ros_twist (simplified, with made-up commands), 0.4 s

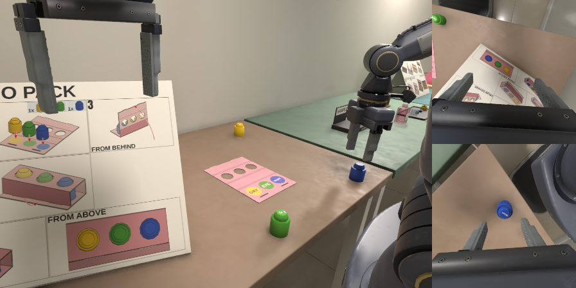R 264 -204 82, 0 1 -100, -78 63 0, 60. L 403 390 284, 0 0 -100, 0 100 0, 110. Base. Camera 103 547 356, 60 -70 -38, -75 -66 4

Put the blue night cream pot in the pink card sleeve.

right_twist: {linear: {x: -0.012, y: -0.013, z: -0.012}, angular: {x: 0.00, y: 0.00, z: 0.06}}
right_gripper: {position: 0.060}
left_twist: {linear: {x: 0.000, y: 0.000, z: 0.000}, angular: {x: 0.00, y: 0.00, z: 0.00}}
left_gripper: {position: 0.110}
cmd_vel: {linear: {x: 0.000, y: 0.000}, angular: {z: 0.000}}
